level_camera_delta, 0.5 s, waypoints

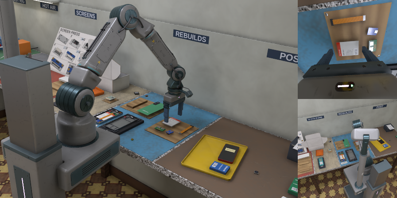R 142 724 1449, 1 100 -1, -67 0 -74, 95. Base. Camera 771, 1 40 92, 100 -3 0

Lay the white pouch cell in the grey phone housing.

R500520498500501500500 B500500500
